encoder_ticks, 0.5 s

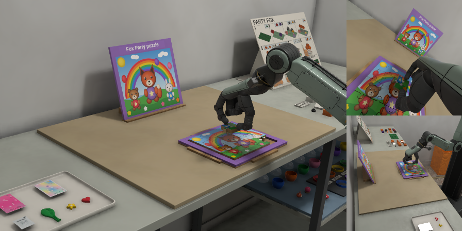R joints 16 3 112 -7 -79 14, 572 -146 61, 2 2 -100, 87 -50 0, 21, tips 22 28 130, 23 82 131, 8 54 76, -14 51 68. Torso joints 687. Base. Camera 324 1197 585, 29 -89 -35, -94 -33 6
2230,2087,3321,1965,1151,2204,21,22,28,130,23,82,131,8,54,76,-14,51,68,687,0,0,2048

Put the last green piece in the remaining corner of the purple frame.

2402,1970,3422,2104,1167,2006,6,23,40,125,25,70,127,8,54,76,-13,51,67,687,0,0,2048
